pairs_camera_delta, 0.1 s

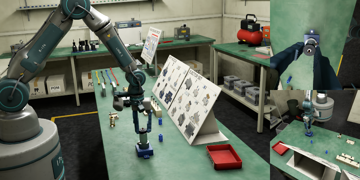R 18 181 1316, 7 95 31, -100 4 9, 34. Base. Camera 684, -7 -95 -30

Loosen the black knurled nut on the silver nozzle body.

position x=+1 y=+4 z=-10 rotation rx=-2.7 ry=-29.9 rz=-9.5 grip=-14 | base forward=+0 left=+0 turn_left=+0.0
